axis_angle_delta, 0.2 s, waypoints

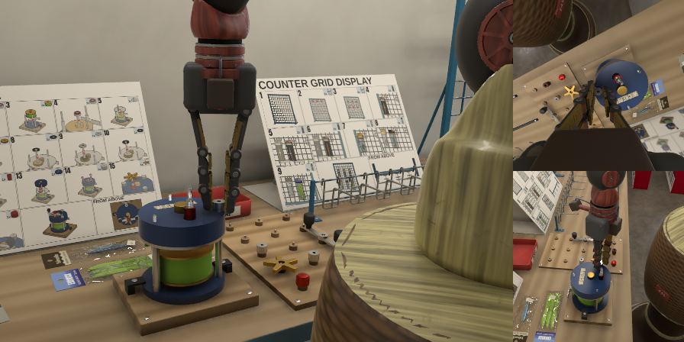R 383 -137 155, 1 0 -100, 88 47 1, 16. Camera 84 472 385, 36 -89 -28, -93 -38 2

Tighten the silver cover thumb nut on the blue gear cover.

position: 0.0 0.0 0.0; rotation: 0.00 0.05 1.00 3.1; gripper: 0.9
